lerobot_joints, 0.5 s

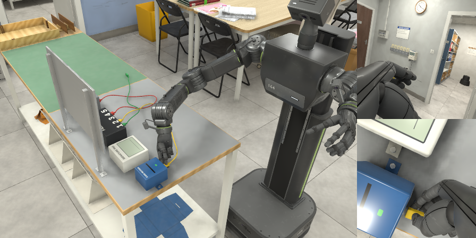R joints 58 30 -56 68 74 -72 135, 645 -121 46, 32 84 -44, -8 -44 -89, 2, tips 11 45 99, 18 60 107, 3 59 108, -9 32 49, -18 32 45. L joints -13 87 39 138 39 -67 121, 488 339 397, 81 -35 -46, -52 -79 -32, 81, tips 13 10 103, 18 -89 104, 3 -89 105, -11 -90 102, -24 -88 86. Torso joints 676. Base. Camera 1151 598 912, -50 -63 -60, -79 62 1
{"right_j1.pos": 58.3, "right_j2.pos": 29.7, "right_j3.pos": -55.7, "right_j4.pos": 68.3, "right_j5.pos": 73.6, "right_j6.pos": -71.8, "right_j7.pos": 134.8, "right_grip.pos": 2, "right_thumb_x.pos": 11.1, "right_thumb_y.pos": 45.0, "right_thumb_z.pos": 99.3, "right_index_x.pos": 18.5, "right_index_y.pos": 59.6, "right_index_z.pos": 107.2, "right_middle_x.pos": 2.8, "right_middle_y.pos": 58.6, "right_middle_z.pos": 108.4, "right_ring_x.pos": -8.6, "right_ring_y.pos": 31.5, "right_ring_z.pos": 49.3, "right_little_x.pos": -17.8, "right_little_y.pos": 32.1, "right_little_z.pos": 45.2, "left_j1.pos": -13.1, "left_j2.pos": 86.6, "left_j3.pos": 39.4, "left_j4.pos": 137.8, "left_j5.pos": 38.8, "left_j6.pos": -67.0, "left_j7.pos": 120.6, "left_grip.pos": 100, "left_thumb_x.pos": 12.6, "left_thumb_y.pos": 10.3, "left_thumb_z.pos": 103.3, "left_index_x.pos": 17.7, "left_index_y.pos": -89.0, "left_index_z.pos": 104.3, "left_middle_x.pos": 3.3, "left_middle_y.pos": -89.5, "left_middle_z.pos": 105.3, "left_ring_x.pos": -10.6, "left_ring_y.pos": -90.1, "left_ring_z.pos": 102.1, "left_little_x.pos": -23.6, "left_little_y.pos": -87.9, "left_little_z.pos": 85.7, "t1.pos": 676.4, "forward.pos": 0.0, "left.pos": 0.0, "turn_left.pos": 0.0}

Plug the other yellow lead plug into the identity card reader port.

{"right_j1.pos": 58.2, "right_j2.pos": 29.7, "right_j3.pos": -55.6, "right_j4.pos": 68.6, "right_j5.pos": 73.5, "right_j6.pos": -71.5, "right_j7.pos": 134.9, "right_grip.pos": 57, "right_thumb_x.pos": 14.1, "right_thumb_y.pos": 11.6, "right_thumb_z.pos": 106.6, "right_index_x.pos": 18.5, "right_index_y.pos": 69.5, "right_index_z.pos": 107.3, "right_middle_x.pos": 2.9, "right_middle_y.pos": 67.5, "right_middle_z.pos": 108.5, "right_ring_x.pos": -8.0, "right_ring_y.pos": 31.7, "right_ring_z.pos": 49.3, "right_little_x.pos": -17.1, "right_little_y.pos": 32.1, "right_little_z.pos": 45.5, "left_j1.pos": -13.0, "left_j2.pos": 86.4, "left_j3.pos": 39.5, "left_j4.pos": 138.0, "left_j5.pos": 38.9, "left_j6.pos": -67.2, "left_j7.pos": 120.5, "left_grip.pos": 100, "left_thumb_x.pos": 12.6, "left_thumb_y.pos": 10.3, "left_thumb_z.pos": 103.3, "left_index_x.pos": 17.8, "left_index_y.pos": -89.0, "left_index_z.pos": 104.3, "left_middle_x.pos": 3.3, "left_middle_y.pos": -89.5, "left_middle_z.pos": 105.3, "left_ring_x.pos": -10.6, "left_ring_y.pos": -90.1, "left_ring_z.pos": 102.1, "left_little_x.pos": -23.6, "left_little_y.pos": -87.9, "left_little_z.pos": 85.7, "t1.pos": 676.5, "forward.pos": 0.0, "left.pos": 0.0, "turn_left.pos": 0.0}
